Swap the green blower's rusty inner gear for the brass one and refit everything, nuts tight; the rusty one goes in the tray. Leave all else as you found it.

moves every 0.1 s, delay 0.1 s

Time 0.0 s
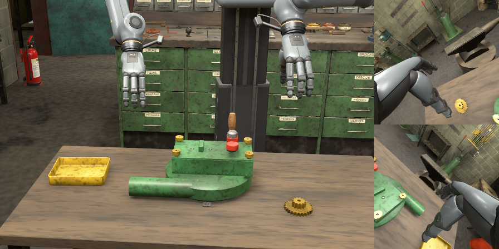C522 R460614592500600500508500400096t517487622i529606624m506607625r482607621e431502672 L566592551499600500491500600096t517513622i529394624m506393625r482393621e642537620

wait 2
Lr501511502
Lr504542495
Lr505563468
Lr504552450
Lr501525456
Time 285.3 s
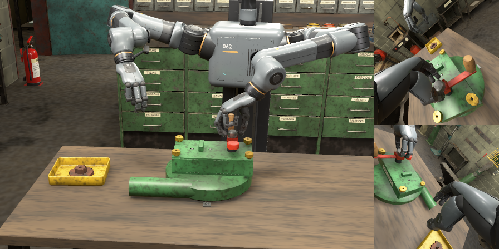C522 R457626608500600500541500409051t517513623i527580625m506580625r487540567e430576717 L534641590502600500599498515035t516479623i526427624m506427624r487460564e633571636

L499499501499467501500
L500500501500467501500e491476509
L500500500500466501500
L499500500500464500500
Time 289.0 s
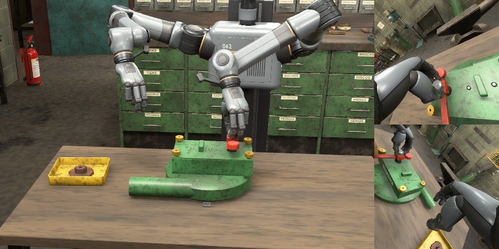C522 R457626608500600500541500409051t517513623i527580625m506580625r487540567e430576718 L533641591501600500486500599024t518473623i525434624m506433624r487460562e611558637

L502500499500553501500t500481494r500500497e547505505
L502500499500553500500
L502500499500551500500e529504506
L502500498500544501500r500499498e515496507
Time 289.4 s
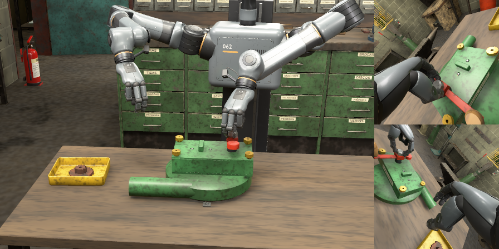C522 R457626608500600500541500409051t517513623i527580625m506580625r487540567e430576717 L533642591501600500561500580023t517473623i525433624m506433624r487460559e628560639

L502499498500536501500
L501499497500531500500
L501500497500531500500r500499499e509522491
L501500497500533500500
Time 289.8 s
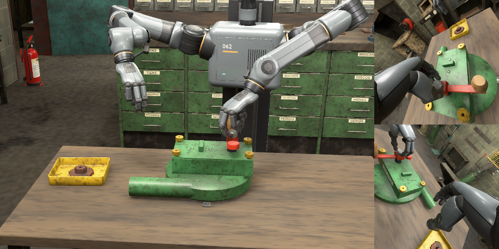C522 R457626608500600500541500409051t517513623i527580625m506580625r487540567e430576717 L533642591501600499592499540023t517473623i525433624m506433624r487459557e631562639

L501500497501535500500
L500499497501538500500
L500499497500544500500
L500499497500549500500e471531483
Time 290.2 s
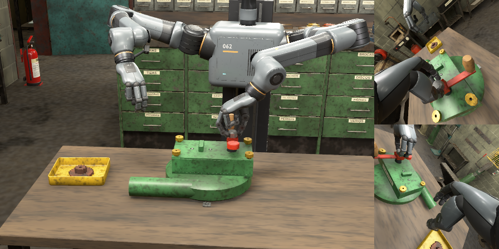C522 R457626608500600500541500409051t517513623i527580625m506580625r487540567e430576717 L534642591501600499598499482023t518472623i525433625m506434624r487458557e630578632

L500499497501552500500
L499499498501554500500t499483495r500499499e447520487
L499500498501554500500
L499499498500554500500
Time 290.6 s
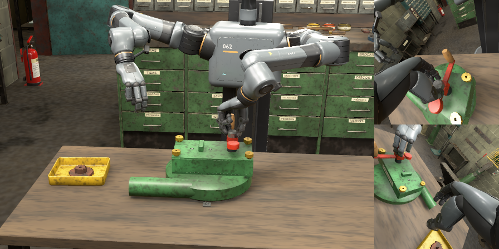C522 R457626608500600500541500409051t517513623i527580625m506580625r487540567e430576717 L534642590500600500556500417023t517472623i525432625m506433624r486457556e609588626

L499499499500553500500e438507504
L498499500500547499500
L498499500500527499500
hold
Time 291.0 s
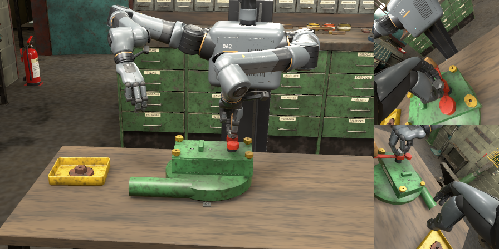C522 R457626608500600500541500409051t517513623i527580625m506580625r487540567e430576717 L534642590500600500497500400023t517471623i525432625m506433624r486457556e589590628

hold
hold
L499499500500497500500t500489497i500507498m500506498
L499499500500494500500t500498500i500502500m500502500
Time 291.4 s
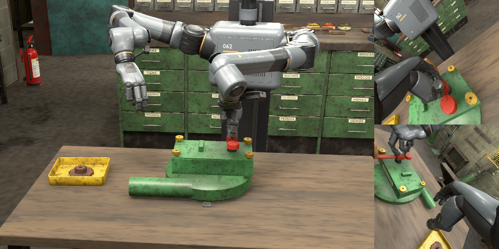C522 R457626608500600500541500409051t517513623i527580625m506580625r487540567e430576717 L534642590500600500498500400023t516472623i525432625m506433624r486457556e589590628

L500499500500488500500t500501500i500499500m500499500
L499500500500480500500t500501500i500499500m500499500e519496496
L500500499500465500500t500501500i500498500m500498500
L501499500500453500500t500502500i500498500m500498500
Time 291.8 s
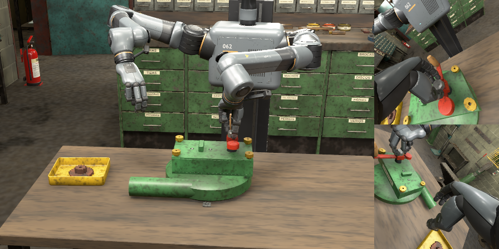C522 R457627608500600500541500409051t517513623i527580625m506580625r487540567e430576718 L533642590501600500529499404028t516474623i526429625m506431625r486457556e599589626

L502499501500448501500t500504500i500497500m500496500e561489500
L502500501500447501500i500497500
L501499501501446501500i500498500r500500501e553481511
L500500502501447501500t501502500i500500499r500501505
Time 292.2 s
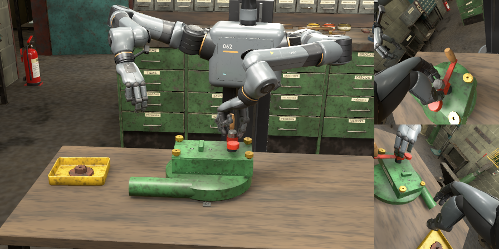C522 R457626608500600500541500409051t517513623i527580625m506580625r487540567e430576718 L534642590501600499589499454035t516477623i526426625m506427625r486457556e623583629

L499499502500451501500
L499499501500455501500i500501500r500501505e520465517
L500500501500460501500t500501500r500501505
L500500501499465501500r500501505e496458517
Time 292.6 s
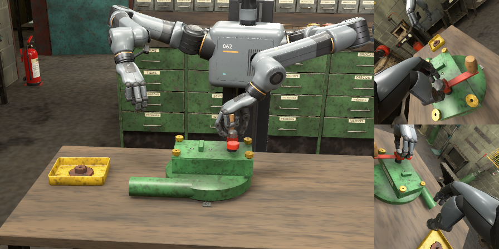C522 R457626608500600500541500409051t517513623i527580625m506580625r487540567e430576717 L534642590501600500598499520036t517479623i526427625m506427625r487459563e632569636

L499500501499469501500r500501504
L499499501500470500500e490473511
L500500502501468500500e496491504
L500500501500466500500
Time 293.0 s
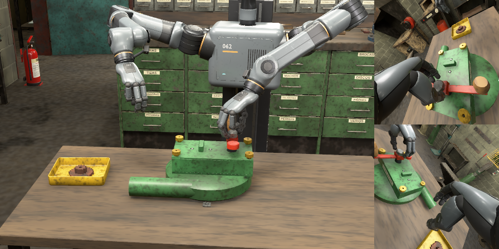C522 R457626608500600500541500409051t517513623i527580625m506580625r487540567e430576717 L533642591501600500578499562036t517479623i526427625m506427625r487460566e628558640

L500500499499465501500
L499499499499459501500
L498499500500451500500e470495495
L498499500500447500500
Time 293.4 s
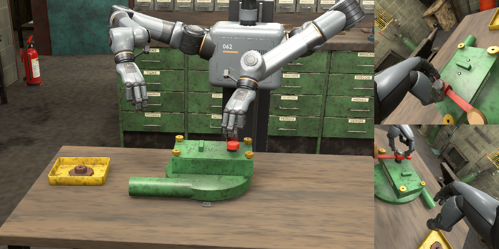C522 R457626608500600500541500409051t517513623i527580625m506580625r487540567e430576717 L533642590501600500527500596036t517479623i526427625m506427625r487460566e621557638

L498500500500447500500e453494497
L499500500500447500500
L499500500500447499500e450504499
L500500500501446499500
